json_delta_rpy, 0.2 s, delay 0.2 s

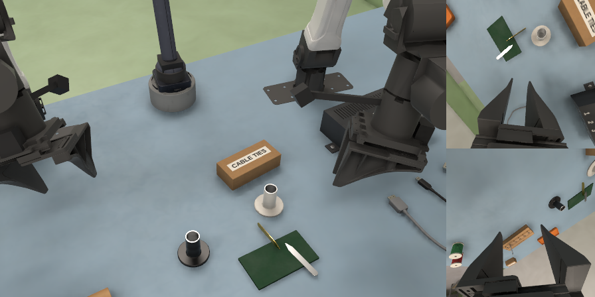R 294 -225 121, 38 21 -90, 18 94 30, 75. L 409 155 115, 14 -22 -97, -83 51 -23, 30. Camera 782 -158 594, -69 24 -69, 33 95 1

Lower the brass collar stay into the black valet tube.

{"left": {"position": {"x": 3.6, "y": -19.0, "z": -8.3}, "rotation": {"roll": 2.6, "pitch": 0.8, "yaw": -7.1}, "grip": 0.27}}
